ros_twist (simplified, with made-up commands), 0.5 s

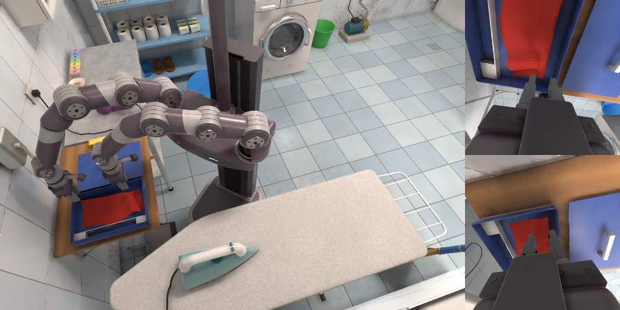R 499 -401 106, 1 0 -100, -70 -71 0, 28. L 359 -263 106, 1 0 -100, -69 -72 0, 28. Base. Camera 612 430 1118, -49 -29 -82, -49 87 -2

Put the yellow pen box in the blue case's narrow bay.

right_twist: {linear: {x: -0.081, y: 0.013, z: 0.002}, angular: {x: 0.00, y: 0.00, z: 0.00}}
right_gripper: {position: 0.032}
left_twist: {linear: {x: -0.014, y: 0.096, z: 0.028}, angular: {x: 0.01, y: 0.00, z: -0.01}}
left_gripper: {position: 0.028}
cmd_vel: {linear: {x: 0.000, y: 0.000}, angular: {z: 0.000}}
